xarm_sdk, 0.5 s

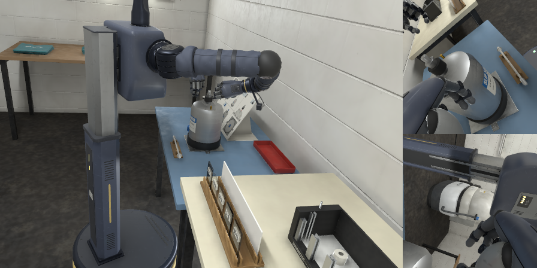R 399 -106 1043, 3 86 -50, -100 4 0, 15, tips 15 25 124, 16 68 125, 6 43 75, -10 40 66, -21 39 59. L 469 199 959, 1 0 -100, 30 95 0, 51, tips 15 -14 125, 24 -80 125, 6 -79 125, -10 -41 66, -21 -39 59. Base. Camera -510 -1206 1502, 55 72 -42, 82 -56 10
right.set_servo_cartesian([399.5, -105.6, 1043.1, 179.7, 59.9, -92.6])
right.set_gripper_position(134)
right.move_thumb(15.1, 25.5, 124.0)
right.move_index(15.6, 67.9, 125.4)
right.move_middle(6.0, 43.3, 74.6)
right.move_ring(-9.6, 40.1, 66.0)
right.move_little(-21.1, 38.9, 59.2)
left.set_servo_cartesian([469.1, 198.9, 958.7, 180.0, 0.4, 162.7])
left.set_gripper_position(450)
left.move_thumb(14.7, -14.0, 124.7)
left.move_index(23.9, -80.2, 125.2)
left.move_middle(6.4, -79.5, 125.2)
left.move_ring(-9.8, -40.5, 66.0)
left.move_little(-21.1, -39.4, 59.4)
base.move(0.0, 0.0, 0.0)

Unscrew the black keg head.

right.set_servo_cartesian([399.7, -106.1, 1043.0, 179.6, 60.0, -92.7])
right.set_gripper_position(138)
right.move_thumb(14.7, 24.8, 124.4)
right.move_index(15.5, 68.0, 125.4)
right.move_middle(5.9, 43.3, 74.7)
right.move_ring(-9.7, 40.2, 66.0)
right.move_little(-20.8, 38.9, 59.5)
left.set_servo_cartesian([461.6, 125.6, 1043.2, 179.8, -0.1, 140.6])
left.set_gripper_position(454)
left.move_thumb(14.6, -14.1, 124.7)
left.move_index(23.9, -79.6, 125.7)
left.move_middle(6.4, -79.4, 125.1)
left.move_ring(-9.9, -40.6, 65.4)
left.move_little(-21.6, -39.4, 59.5)
